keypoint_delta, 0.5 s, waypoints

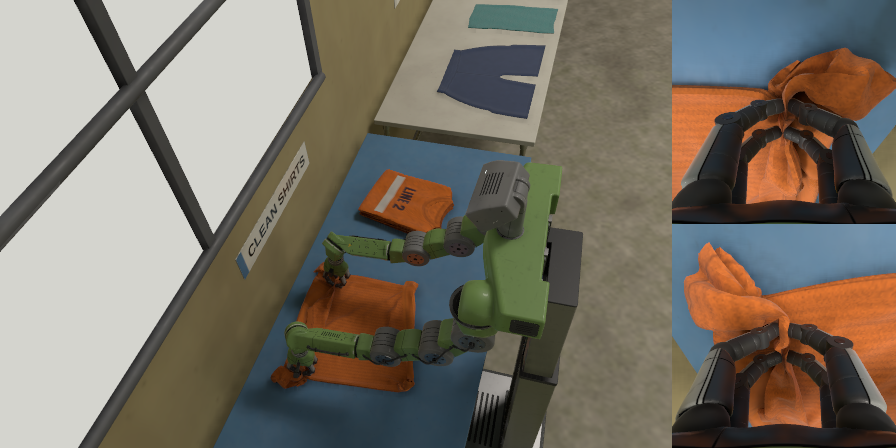R -247 1864 1284, -10 99 3, 89 11 -44, 0, tips 18 -10 143, 18 6 142, -18 8 143, -18 -8 143. L -369 1863 915, -10 99 3, -98 -10 17, 0, tips 18 9 143, 18 -6 142, -18 -9 144, -18 7 143. Base. Camera 2710, -10 76 64, 99 13 0

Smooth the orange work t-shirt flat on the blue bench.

R511460497475494509474498509t500526484i500465474m500463474r500538473 L511460497474493508473498508t500475485i500534475m500539472r500462473 B500500500
